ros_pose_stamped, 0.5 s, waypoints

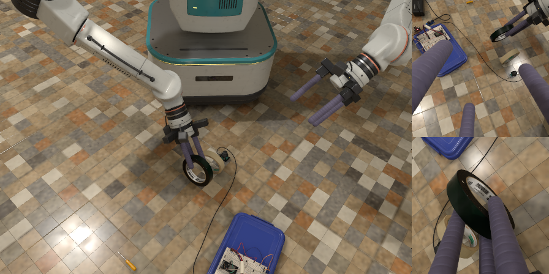R 584 -86 126, 49 32 -81, 74 -64 20, 32. L 606 199 353, 24 -71 -66, -82 -52 25, 92. Camera 1142 -127 915, -64 8 -77, 7 100 4
right_pose: {position: {x: 0.5835, y: -0.0860, z: 0.1264}, orientation: {x: -0.853, y: -0.422, z: -0.307, w: 0.035}}
right_gripper: {position: 0.0316}
left_pose: {position: {x: 0.6060, y: 0.1986, z: 0.3534}, orientation: {x: 0.821, y: -0.398, z: 0.289, w: 0.290}}
left_gripper: {position: 0.0917}

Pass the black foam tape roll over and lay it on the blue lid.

right_pose: {position: {x: 0.6081, y: -0.0496, z: 0.1700}, orientation: {x: -0.756, y: -0.552, z: -0.341, w: -0.089}}
right_gripper: {position: 0.0270}
left_pose: {position: {x: 0.6579, y: 0.1229, z: 0.2959}, orientation: {x: 0.852, y: -0.425, z: 0.188, w: 0.240}}
left_gripper: {position: 0.0706}
